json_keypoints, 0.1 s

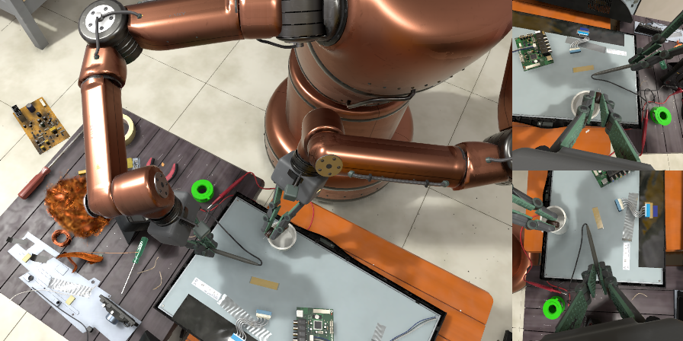R 452 -525 77, 17 28 -94, 86 -51 0, 9. L 449 -375 89, 29 -44 -85, -83 -56 0, 13. Camera 766 -481 1020, -44 10 -89, 26 97 -2
{"right": {"points": [431.2, -559.4, 190.5, 439.0, -517.9, 77.2, 464.2, -532.9, 77.3]}, "left": {"points": [414.1, -322.5, 191.3, 435.8, -384.1, 89.3, 463.0, -365.6, 89.2]}}

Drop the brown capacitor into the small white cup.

{"right": {"points": [431.2, -559.5, 190.5, 442.8, -520.4, 77.2, 460.3, -530.7, 77.3]}, "left": {"points": [420.5, -297.4, 182.2, 446.8, -353.0, 78.7, 463.3, -341.7, 78.8]}}
